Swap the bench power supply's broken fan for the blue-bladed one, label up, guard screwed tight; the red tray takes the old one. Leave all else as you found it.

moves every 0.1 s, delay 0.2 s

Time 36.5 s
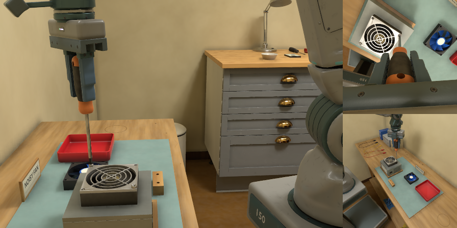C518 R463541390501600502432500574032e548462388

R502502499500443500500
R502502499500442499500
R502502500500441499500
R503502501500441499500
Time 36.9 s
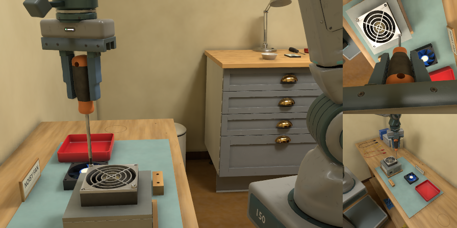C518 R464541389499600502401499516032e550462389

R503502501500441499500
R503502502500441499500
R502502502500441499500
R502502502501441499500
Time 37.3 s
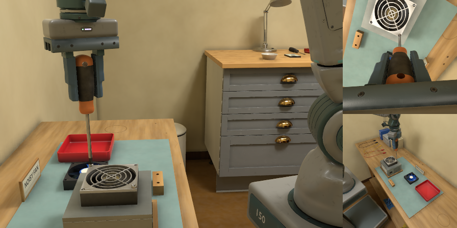C518 R464541389498600501424499435032e551461390

R501502502501441499500
R501502503501441499500
R500502503500441499500e497501508
R500502503501441499500
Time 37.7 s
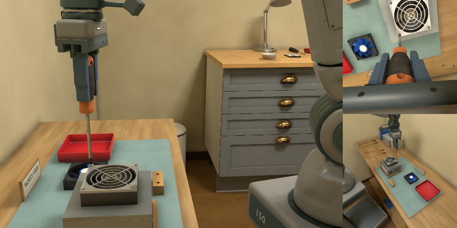C518 R465541390497600500501500400032e552461391

R500502502501441499500
R499502502501441499500
R498502502501441499500
R498502502500441499500
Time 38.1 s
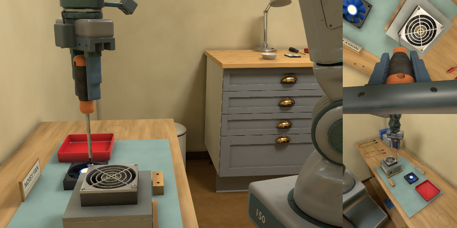C518 R465541391498600498570500428032e552461393

R499502501501441499500
R499502500501441499500
R499502500501442499500e495503510
R499501500500445499500
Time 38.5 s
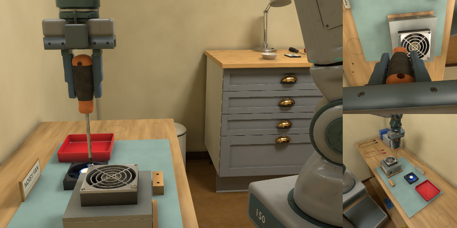C518 R464541391500600498600500507032e550462396

R499498501500465499500
R500495500501491499500
R501495501501522500500
R502497501500545501500
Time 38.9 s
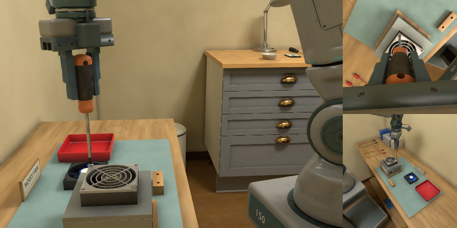C518 R463540391502600499570500572032e548463399

R502499501500555500500
R502500500500557500500
R502500500500558500500
R503499499500558500500
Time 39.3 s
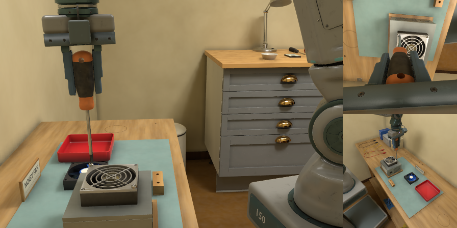C518 R464539391501600499599499514032e550462397

R502499499500557500500
R501500499501557500500
R501500498501558500500
R501500498500558501500
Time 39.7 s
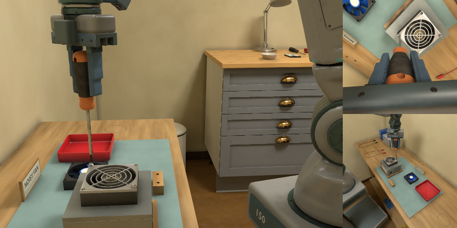C518 R465539391499600498581499442032e551461394

R501500498500558501500
R501499498500558500500
R500500498500558500500
R499500498500557500500
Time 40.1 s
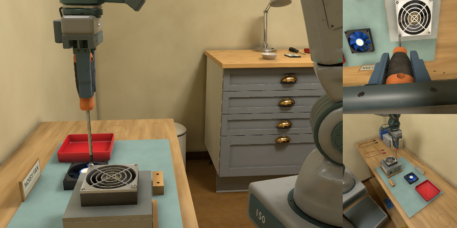C518 R465539390498600500508500400032e552461392

R499500498500557500500
R498500499500558501500
R498499499501558501500
R498499500500558500500
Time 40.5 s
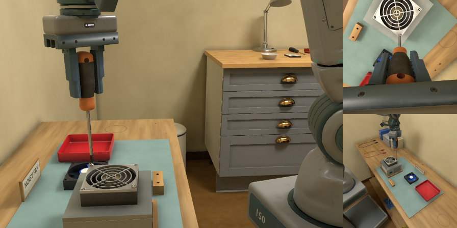C518 R465540389499600501429500429032e552461390

R497500500500558500500
R497500501500558500500
R498500501500557501500e496501501
R499500501501553501500
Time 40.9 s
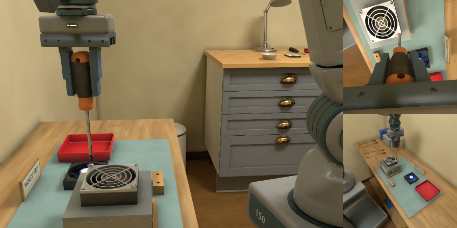C518 R463539389500600502402500520032e550461388

R499503501500534500500
R499507500500512500500
R500505500500502500500
hold
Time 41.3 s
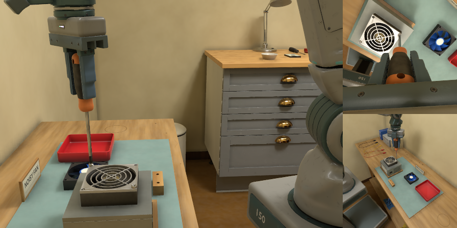C518 R463541390501600502432500573032e549462388

hold
R500502500
R500502500500496500500
R501502500500475500500
R502502499500454500500
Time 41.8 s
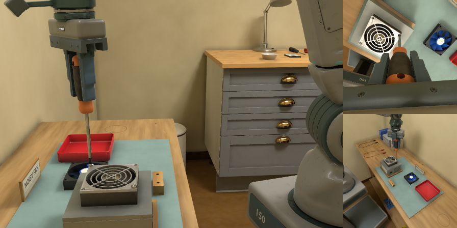C518 R463541390501600502432499574032e549462388

R502502499501444500500
R502502499501441499500
R502502500500441499500
R503502501500441499500
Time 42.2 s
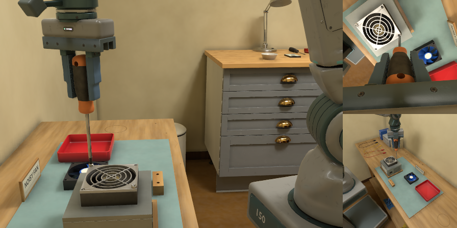C518 R464541389499600502404499526032e550461389

R503502501500441499500
R503502502500441499500
R502502502500441499500
R502502502501441499500
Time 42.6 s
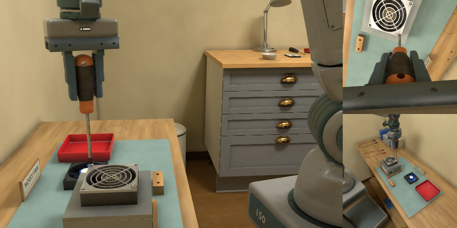C518 R464541389497600502418499443032e552461390

R501502502501441499500
R501502503501441498500e498501508
R500502503501441498500
R500502503500441499500
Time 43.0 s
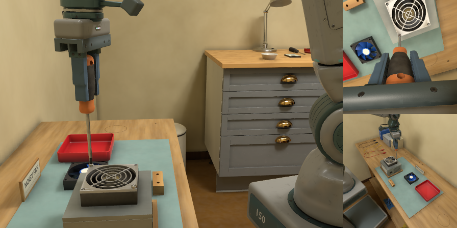C518 R465541390497600500491499400032e553461391

R500502502500441499500
R499502502501441499500
R499502501501441499500
R499502501500441499500
